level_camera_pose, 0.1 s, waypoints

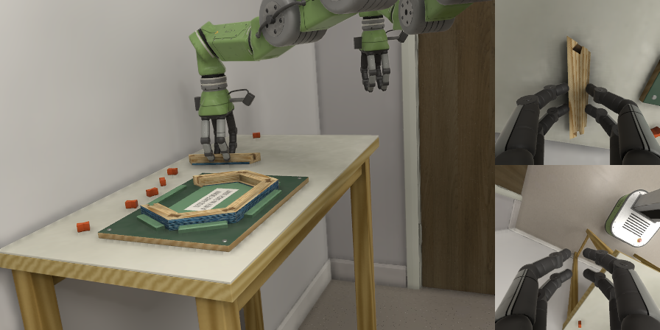R 330 215 1541, 0 100 0, 5 0 -100, 17, tips 18 -17 147, 18 16 147, -18 16 146, -18 -17 147. L -90 301 1275, 0 100 0, -26 0 -97, 23, tips 18 19 147, 18 -21 147, -18 -20 147, -18 20 146. Base. Camera 326, -2 25 97, 100 9 0
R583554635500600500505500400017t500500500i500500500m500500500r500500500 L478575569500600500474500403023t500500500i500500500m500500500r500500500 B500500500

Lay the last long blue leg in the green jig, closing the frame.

Rm500501501 L477568568500600500474500403009t500498499i500503499m500502499r500498499 B500501500
